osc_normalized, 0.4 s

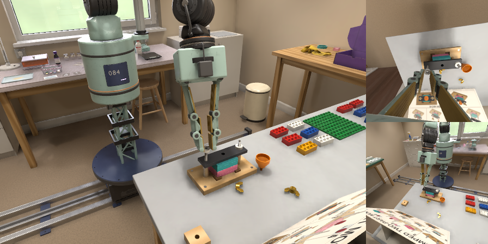R 949 45 138, 34 -10 -93, 26 96 0, 21. Camera 1393 -245 500, -78 39 -49, 46 89 -3

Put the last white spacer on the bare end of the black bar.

[0.006, -0.002, -0.028, 0.000, 0.000, 0.000, 0.83]
